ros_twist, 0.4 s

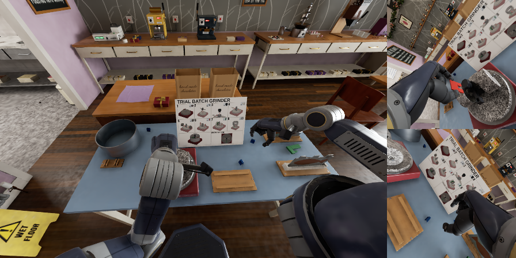R 398 -379 237, 0 0 -100, 94 35 0, 32, tips 15 15 124, 15 79 125, 6 43 75, -10 40 66, -21 39 60. L 383 15 281, 30 18 -94, -94 20 -26, 16, tips 15 -26 124, 15 -68 125, 7 -45 63, -10 -42 56, -22 -41 51. Base. Camera 110 -21 687, 67 -14 -73, -21 -98 0

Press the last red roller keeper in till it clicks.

right_twist: {linear: {x: 0.000, y: -0.001, z: 0.000}, angular: {x: 0.00, y: 0.00, z: 0.00}}
right_gripper: {position: 0.032}
right_thumb: {thumb_x: 0.000, thumb_y: 0.000, thumb_z: 0.000}
right_index: {index_x: 0.000, index_y: 0.000, index_z: 0.000}
right_middle: {middle_x: 0.000, middle_y: 0.000, middle_z: 0.000}
right_ring: {ring_x: 0.000, ring_y: 0.000, ring_z: 0.000}
right_little: {little_x: 0.000, little_y: 0.000, little_z: 0.000}
left_twist: {linear: {x: 0.000, y: 0.000, z: 0.000}, angular: {x: 0.00, y: 0.00, z: 0.00}}
left_gripper: {position: 0.000}
left_thumb: {thumb_x: 0.000, thumb_y: 0.000, thumb_z: 0.000}
left_index: {index_x: 0.000, index_y: 0.000, index_z: 0.000}
left_middle: {middle_x: 0.000, middle_y: 0.000, middle_z: 0.000}
left_ring: {ring_x: 0.000, ring_y: 0.000, ring_z: 0.000}
left_little: {little_x: 0.000, little_y: 0.000, little_z: 0.000}
cmd_vel: {linear: {x: 0.016, y: -0.196}, angular: {z: 0.090}}
